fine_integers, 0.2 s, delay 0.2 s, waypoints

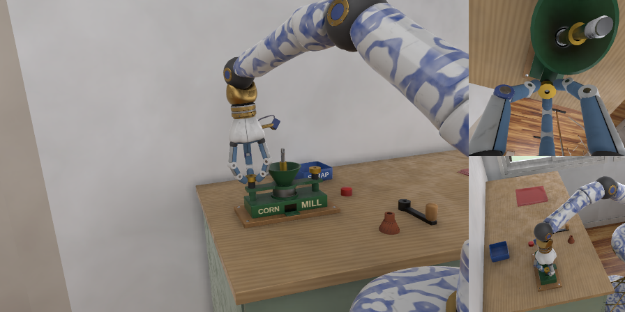R 621 176 110, 0 -4 -100, -98 17 0, 24, tips 0 -20 146, 18 10 146, -17 11 146. Base. Camera -213 364 369, 96 -17 -23, -19 -98 -8
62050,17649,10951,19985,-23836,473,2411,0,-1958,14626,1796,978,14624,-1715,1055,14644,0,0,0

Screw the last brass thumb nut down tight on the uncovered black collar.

62092,17624,10887,7034,-30465,664,911,0,-827,14124,260,290,13816,-199,66,13831,11,-11,3
